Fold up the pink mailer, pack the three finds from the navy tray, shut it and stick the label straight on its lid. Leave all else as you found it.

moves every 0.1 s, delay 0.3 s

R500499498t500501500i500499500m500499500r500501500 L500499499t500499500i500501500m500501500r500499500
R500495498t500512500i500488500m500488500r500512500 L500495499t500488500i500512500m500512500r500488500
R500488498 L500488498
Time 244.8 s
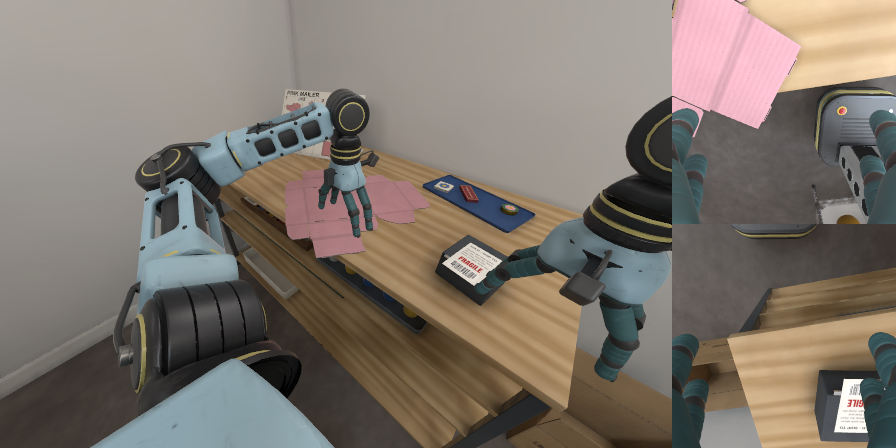C538 R569566292500600500439500579112t519434631i519566631m481566631r481434631e595524221 L509579363500600500561500421112t519566631i519434631m481434631r481566631e440546339 E553538

R500486499t500511500i500489500m500489500r500511500 L499485498t500489500i500511500m500511500r500489500
Rt500510499i500490499m500490499r500510499 Lt500489499i500511499m500511499r500489499
R499495499t500511500i500490500m500490500r500510500 Lt500489500i500511500m500511500r500489500
Rt500511500i500489500m500489500r500511500 L500498499t500489500i500511500m500511500r500489500
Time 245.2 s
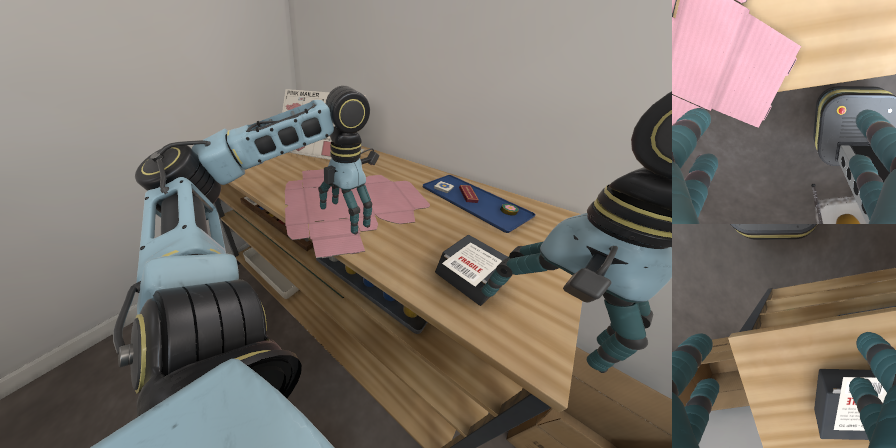C538 R570564292500600500439500579092t519446631i519555632m481555632r481445632e594523221 L509577363500600500561500421093t519554631i519445631m481445631r481555631e440545339 E553538

Rt500512500i500489500m500489500r500511500 Lt500488500i500512500m500512500r500488500
Rt500512500i500489500m500489500r500511500 Lt500488500i500512500m500512500r500489500
Rt500512500i500489500m500489500r500511500 Lt500488500i500512500m500512500r500489500
Rt500512500i500489500m500489500r500511500 Lt500488500i500512500m500512500r500488500
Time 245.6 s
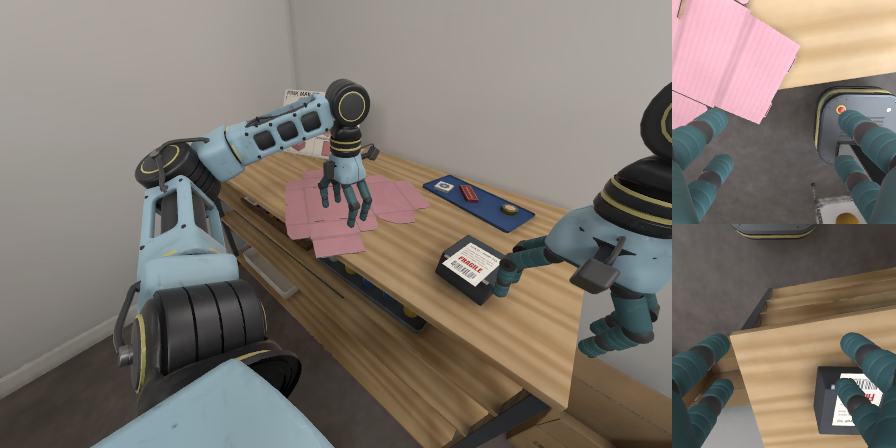C538 R569563292500600500439500579068t519459631i519543631m481543631r481457631e594523221 L509575363500600500561500421068t519541631i519457631m481457631r481543631e441544339 E553538

R500499497t500512500i500488500m500488500r500512500 L499499498t500488500i500512500m500512500r500488500
Rt500512500i500488500m500488500r500512500 L499499497t500488500i500512500m500512500r500488500
Rt500506500i500487500m500487500r500513500 Lt500495500i500512500m500512500r500488500
Rt500505500i500494500m500494500r500506500 Lt500495500i500506500m500506500r500494500
